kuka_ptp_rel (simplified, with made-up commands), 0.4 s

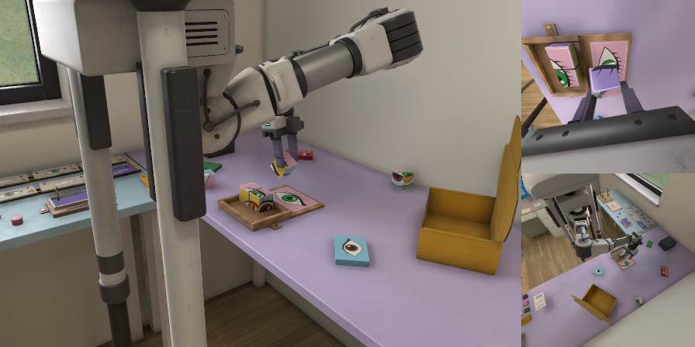R joints 21 109 -102 117 100 -81 -8, 607 217 117, 5 -16 -99, 98 18 2, 43. Torso joints 617. Base. Camera -103 -607 521, 56 74 -38, 80 -60 1

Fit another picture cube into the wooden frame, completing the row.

PTP_REL {A1 -12.75, A2 0.51, A3 -7.32, A4 -0.69, A5 6.79, A6 -17.64, A7 17.43}
GRIP(40.2)
